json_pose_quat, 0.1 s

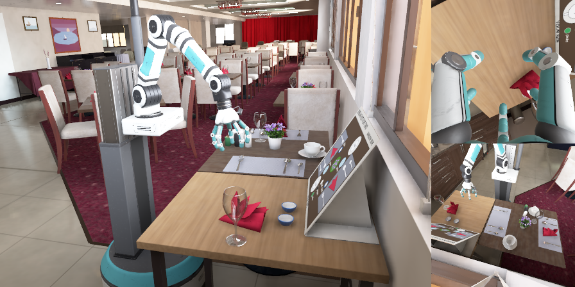R 551 -230 228, 19 -9 -98, 22 -97 13, 116, tips 0 -66 147, 63 -21 147, 39 54 147, -39 54 147, -63 -21 146. Base. Camera 885 -1552 659, -28 91 -30, 96 28 -4
{"arm": {"position": [0.551, -0.230, 0.228], "rotation": [0.054, 0.988, 0.115, 0.089], "gripper": 0.116, "thumb": [0.000, -0.066, 0.147], "index": [0.063, -0.021, 0.147], "middle": [0.039, 0.054, 0.147], "ring": [-0.039, 0.054, 0.147], "little": [-0.063, -0.021, 0.146]}, "base": [0.000, 0.000, 0.000]}

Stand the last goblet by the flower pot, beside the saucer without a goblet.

{"arm": {"position": [0.562, -0.285, 0.235], "rotation": [0.067, 0.987, 0.107, 0.095], "gripper": 0.117, "thumb": [0.000, -0.067, 0.147]}}
